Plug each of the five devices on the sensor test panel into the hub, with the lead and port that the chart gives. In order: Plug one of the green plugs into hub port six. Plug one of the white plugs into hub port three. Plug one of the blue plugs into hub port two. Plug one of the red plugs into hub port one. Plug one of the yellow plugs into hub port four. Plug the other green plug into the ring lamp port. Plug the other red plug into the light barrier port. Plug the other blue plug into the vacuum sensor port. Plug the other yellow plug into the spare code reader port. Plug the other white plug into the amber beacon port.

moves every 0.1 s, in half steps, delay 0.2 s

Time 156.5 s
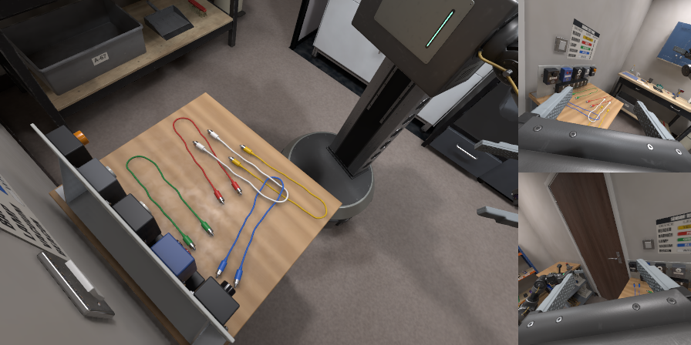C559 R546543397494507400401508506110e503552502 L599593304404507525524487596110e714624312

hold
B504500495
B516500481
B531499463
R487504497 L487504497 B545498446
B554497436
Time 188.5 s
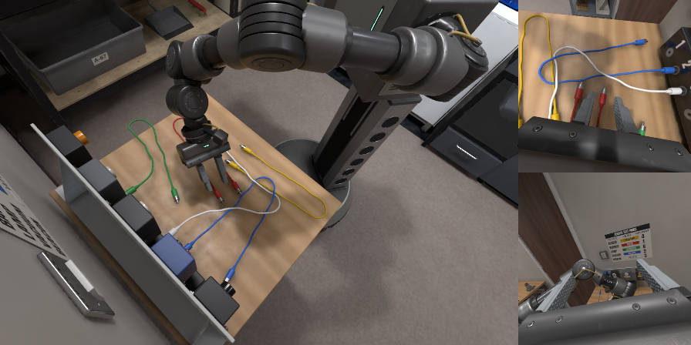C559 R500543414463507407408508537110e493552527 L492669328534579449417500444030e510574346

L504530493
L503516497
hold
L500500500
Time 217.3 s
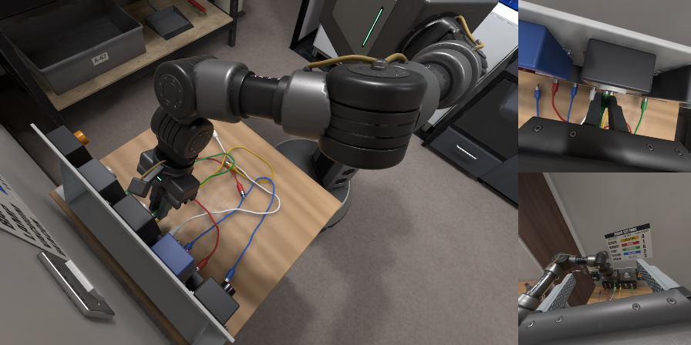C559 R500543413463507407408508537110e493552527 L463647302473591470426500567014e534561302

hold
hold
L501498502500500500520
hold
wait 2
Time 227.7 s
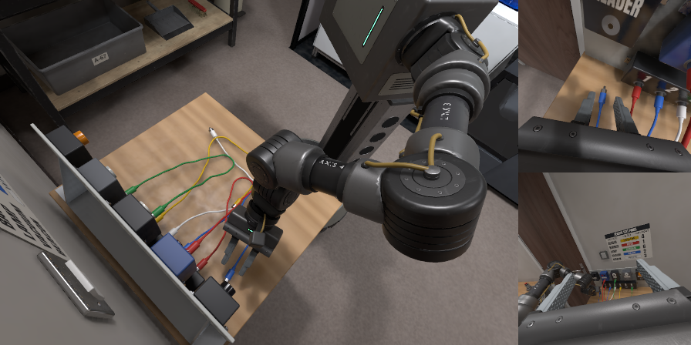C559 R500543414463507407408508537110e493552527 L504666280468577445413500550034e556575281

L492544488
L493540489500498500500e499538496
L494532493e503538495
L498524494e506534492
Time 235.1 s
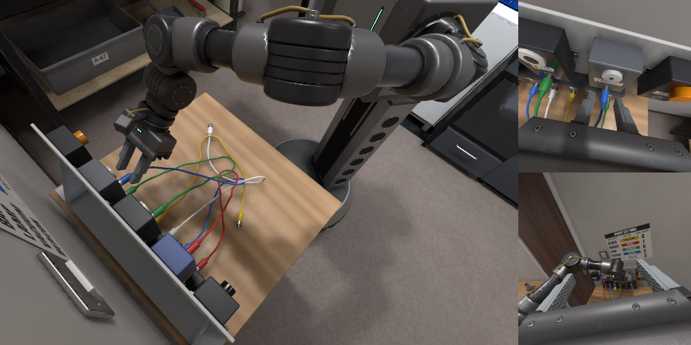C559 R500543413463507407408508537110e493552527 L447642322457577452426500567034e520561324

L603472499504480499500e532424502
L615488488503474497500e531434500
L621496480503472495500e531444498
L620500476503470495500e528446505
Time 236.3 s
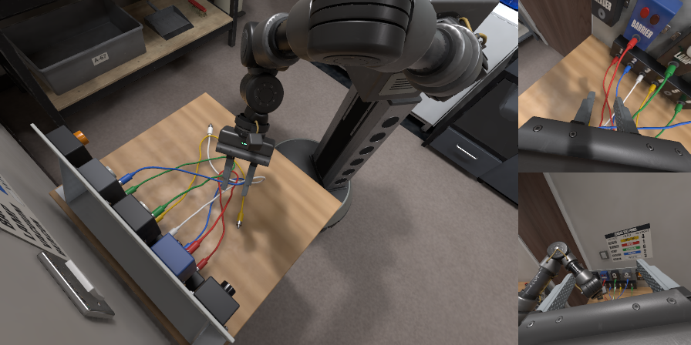C559 R500543413463507407408508537110e493552527 L504650315487579440402500522034e525549322

L520562497499492498500
L514542498
L508522500
hold
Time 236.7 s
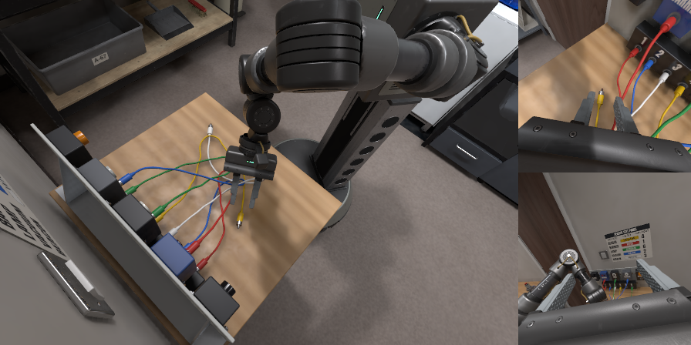C559 R500543413463507407408508537110e493552527 L508663314491578439401501516034e520560323

hold
hold
L498522494501498502496e495516503
L497546490
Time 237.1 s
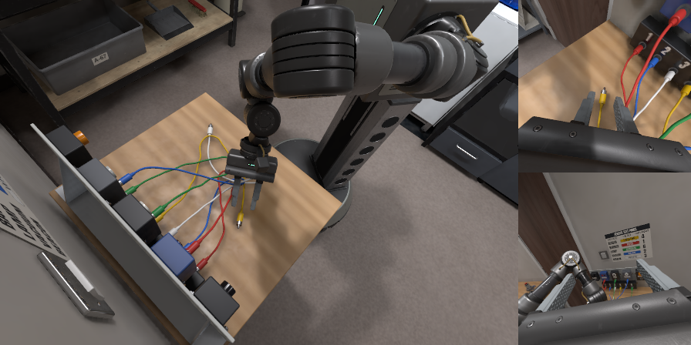C559 R500543414463507407408508537110e493552527 L508663315491578439401501516034e520561323

L496558486
L497552488500498500500
L497542490
L500530494
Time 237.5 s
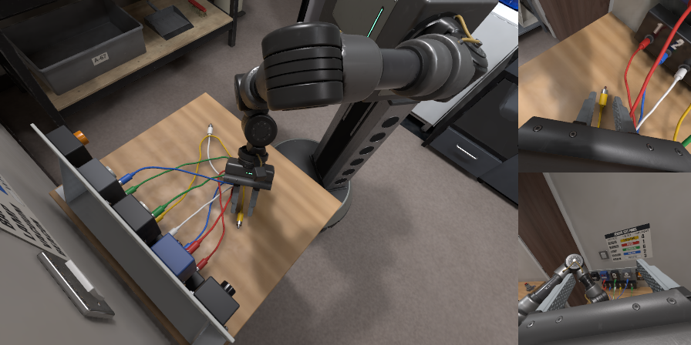C559 R500543413463507407408508537110e493552527 L507673312491578439401500514030e518569322

L499516496
hold
L500500500
L502500501500500500470
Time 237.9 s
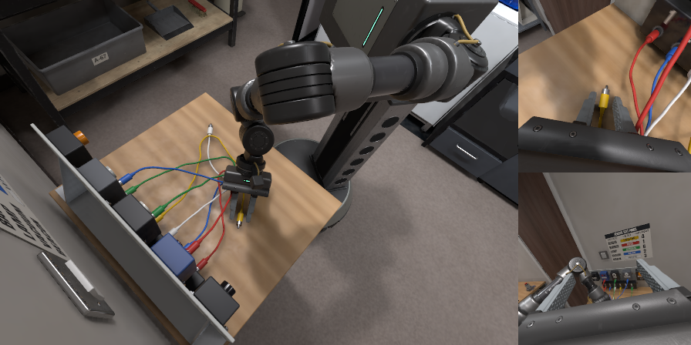C559 R500543413463507407408508537110e493552527 L507677311492578438401500514030e518572322

hold
L500500500
hold
hold
hold
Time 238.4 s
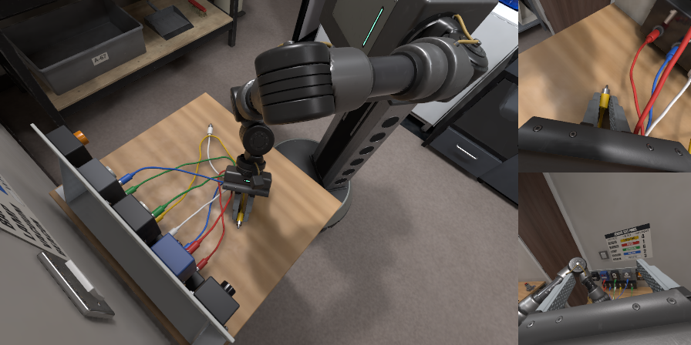C559 R500543413463507407408508537110e493552527 L507677312491578438401500514014e518573322

hold
hold
hold
L501478498
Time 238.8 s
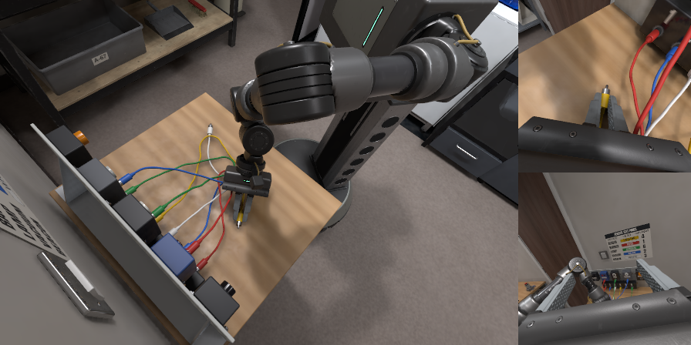C559 R500543413463507407408508537110e493552527 L507677312492578438401500514013e518573322

L502456493500502500500
L501432489501508502500
L505418486502514499500e537420476
L504404484502522499500
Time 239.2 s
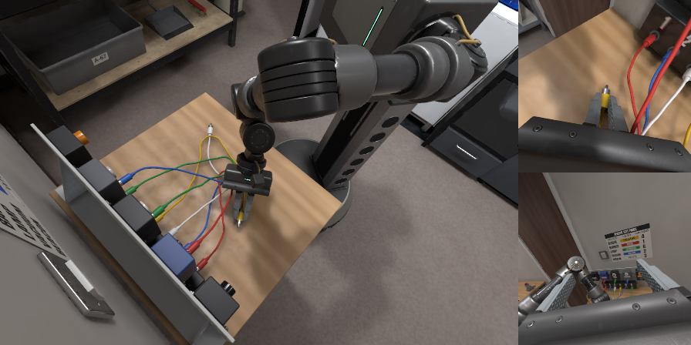C559 R500543413463507407408508537110e493552527 L508672311491578439401500515013e520566320

L505398480502528499500
L506400469502534499500
L509408456502536499500
L513428434500536500500
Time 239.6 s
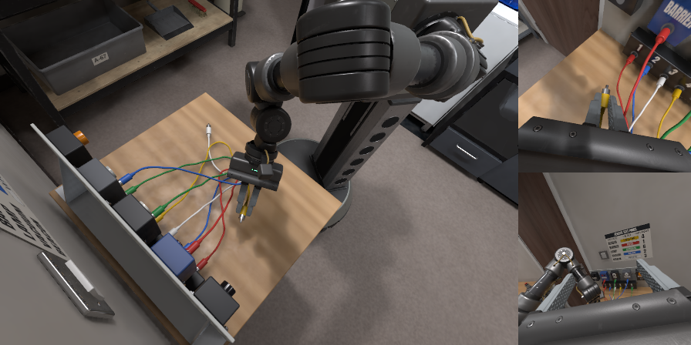C559 R500543414463507407408508537110e493552527 L508653308481579442405499530013e533548311

L517454417500536500500
L518480404498534501500
L513496401499532502500e657572377
L503512410497526503500e636600397
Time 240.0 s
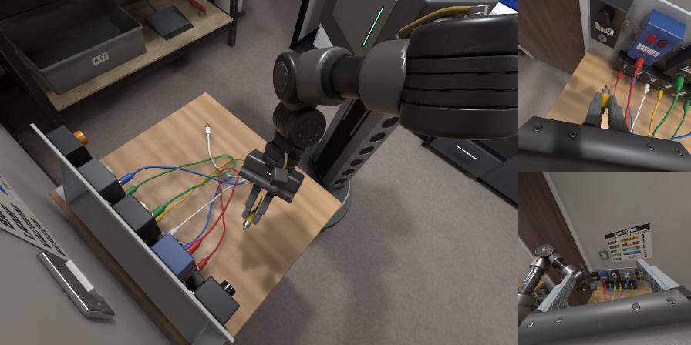C559 R500543414463507407407508537110e493552527 L511640294468580449415500553013e560546289

L491522422497520503500e602606427
L479526439e557584458
L469524453498506501500e527562476
L468518465e507544488
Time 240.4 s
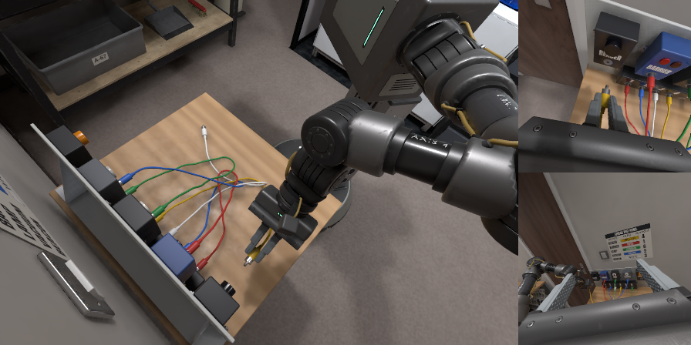C559 R501543413463507407408508537110e493552527 L511643277459579454425499566013e581564273

L474510474
L486504485
hold
hold
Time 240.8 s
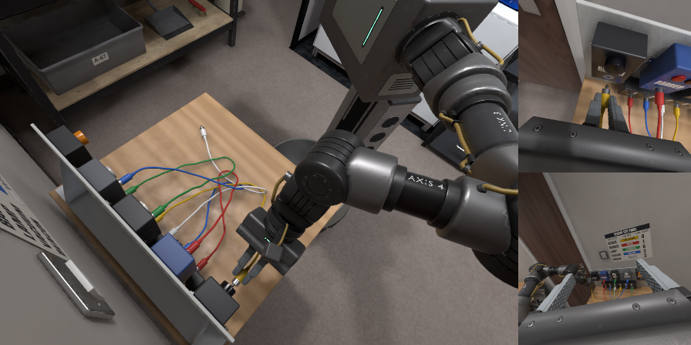C559 R500543413463507407408508537110e493552527 L506646270458578454426500567013e582570272

hold
hold
hold
hold
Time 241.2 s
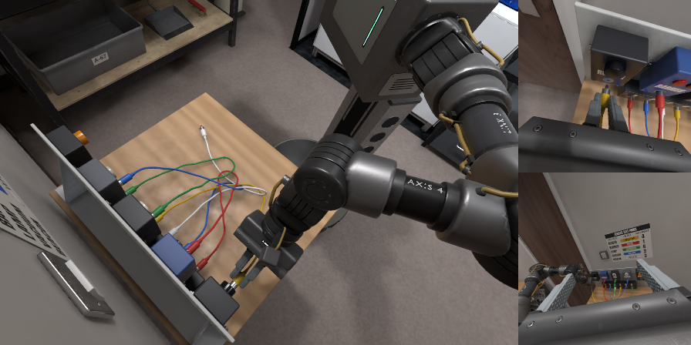C559 R500543413463507407408508537110e493552527 L505646270458578454426500567013e582570272

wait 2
L497500497
L492500492
L489500489
L488498485e498510499
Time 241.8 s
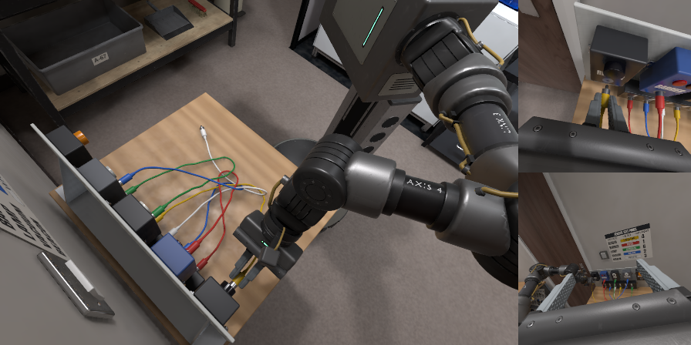C559 R500543413463507407408508537110e493552527 L505646269458578454426500567013e582570272

L486498485e498512499
L486498485e499512498
L486498485e498510499
L486500485
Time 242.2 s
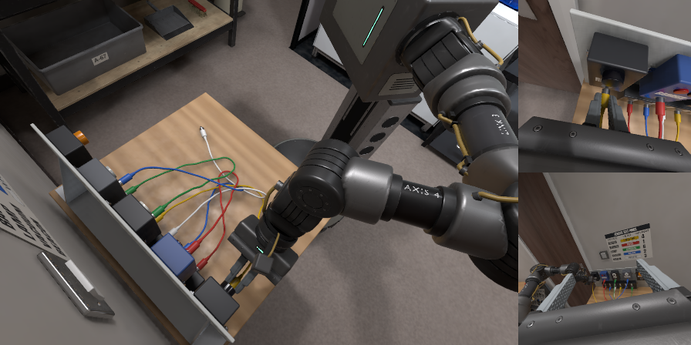C559 R501543414463507407408508537110e493552527 L503646267459579455426500567013e582572271

hold
hold
L498500499
L503500503
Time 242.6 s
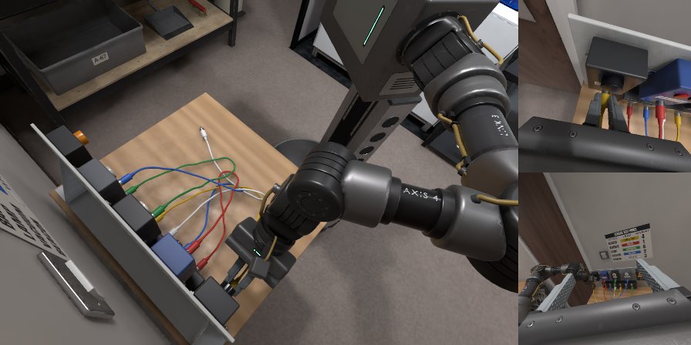C559 R501543414463507407408508537110e493552527 L502646267459579455426500567013e582572271

hold
hold
hold
hold
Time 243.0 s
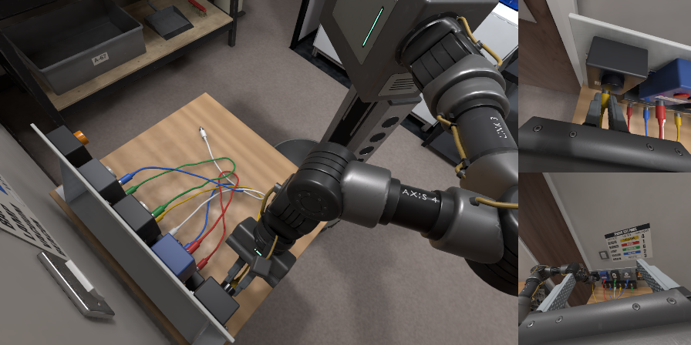C559 R500543413463507407408508537110e493552527 L502646267458578454426500567013e582572271

hold
L500500500500500500500
hold
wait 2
L500500500500500500521
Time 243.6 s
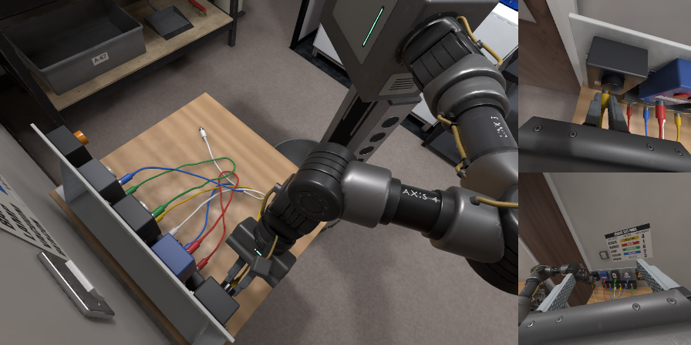C559 R500543413463507407408508537110e493552527 L502646267458578454426500567013e582573271

hold
hold
hold
L502498501
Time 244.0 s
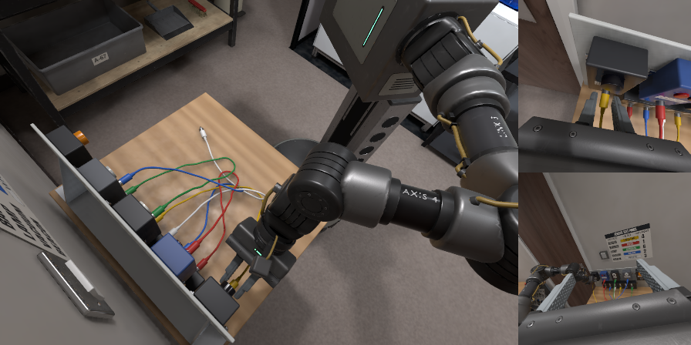C559 R500543413463507407408508537110e493552527 L502646266458578454426500567034e582573271

L509484512
L517468524
L519454547503506495500
L514450569504516491500
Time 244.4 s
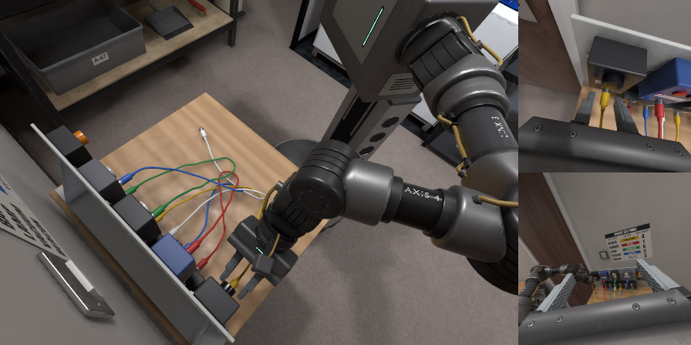C559 R500543413463507407408508537110e493552527 L504644269458578454426500567034e583571271

L500460591505528486500
L486476607504538482500e453446527
L473490615505546480500e446444531
L468496618507552479500e448454531
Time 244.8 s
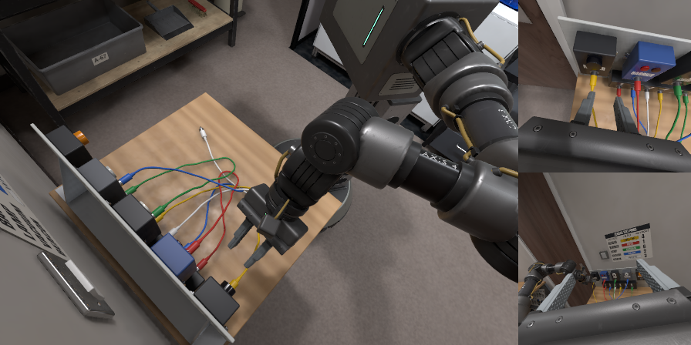C559 R501543413463507407408508537110e493552527 L504636285457582463438503578034e578564274

L468500618509556481500e453476525
L468500618510562483500e456486522
L466502621509568487500e457500518
L466502621510570491500
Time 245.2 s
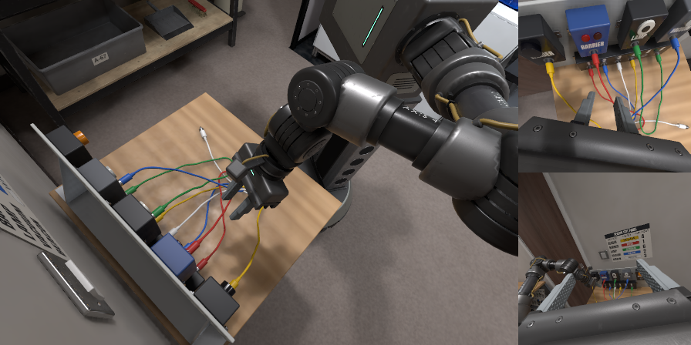C559 R500543414463507407408508537110e493552527 L498636308458589483471505596034e568557279

L466500621511572493500
L466498621512572497500
L466500621513572501500
L466500621514572505500e456514520
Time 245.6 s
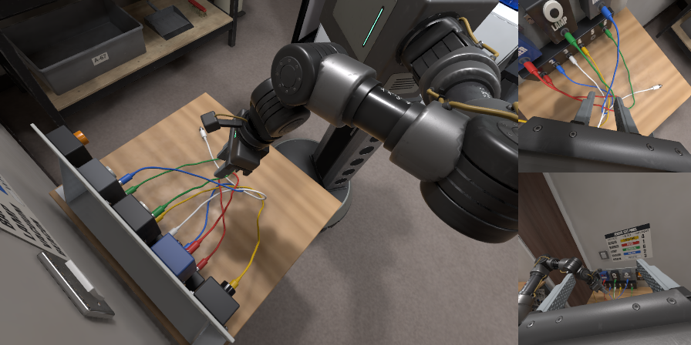C559 R500543413463507407408508537110e493551527 L491636331461592507518500598034e560558283

L464504621515570508500e452514523
L466510619514568513500
L469532608514562515500
L474556594515556517500
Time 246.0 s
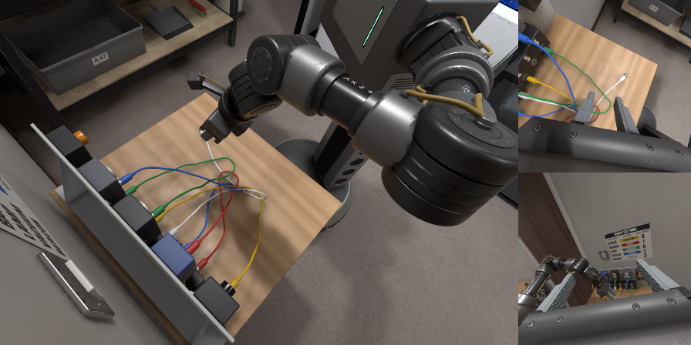C559 R500543413463507407408508537110e493551527 L485637354466588533561494579034e550561288

L480580572515548517500
L485592552512542515500
L490590532510534514500
L494582524509526512500e483562507
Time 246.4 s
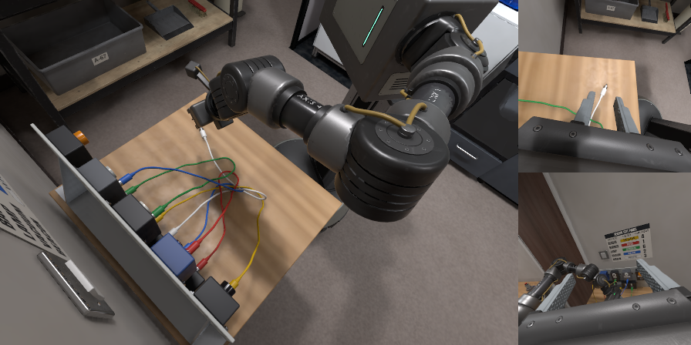C559 R500543413463507407408508537110e493551527 L480650369472582550584496554034e541575291

L495568520507518511500e487548506
L496556516504512507500e488540508
L496536509
L499518504
